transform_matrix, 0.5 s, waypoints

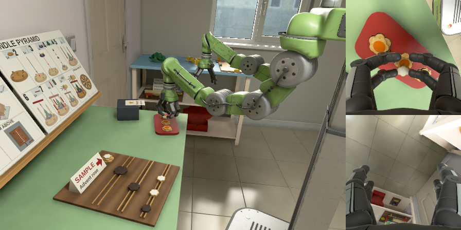R 594 -330 130, 0 0 -100, 60 80 0, 126, tips 18 -74 147, 18 74 147, -18 74 147, -18 -74 147. L 604 66 40, -1 1 -100, -97 25 2, 12, tips 19 17 130, 18 -12 129, -18 -18 131, -18 18 131. Base. Camera 25 1065 566, 44 -80 -41, -86 -50 5
right matrix: -0.798 0.603 0.003 0.594 0.603 0.798 -0.001 -0.330 -0.003 0.001 -1.000 0.130; gripper: 0.126; thumb: 0.018 -0.074 0.147; index: 0.018 0.074 0.147; middle: -0.018 0.074 0.147; ring: -0.018 -0.074 0.147
left matrix: -0.254 -0.967 -0.013 0.604 -0.967 0.254 0.011 0.066 -0.007 0.016 -1.000 0.040; gripper: 0.012; thumb: 0.019 0.017 0.130; index: 0.018 -0.012 0.129; middle: -0.018 -0.018 0.131; ring: -0.018 0.018 0.131
base: 0.000 0.000 0.000

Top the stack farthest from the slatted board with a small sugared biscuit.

right matrix: -0.798 0.603 0.002 0.594 0.603 0.798 -0.001 -0.330 -0.002 0.001 -1.000 0.129
left matrix: -0.397 -0.918 -0.004 0.640 -0.918 0.397 0.003 0.010 -0.001 0.005 -1.000 0.027; thumb: 0.019 0.017 0.129; index: 0.018 -0.011 0.128; middle: -0.018 -0.014 0.129; ring: -0.018 0.014 0.129
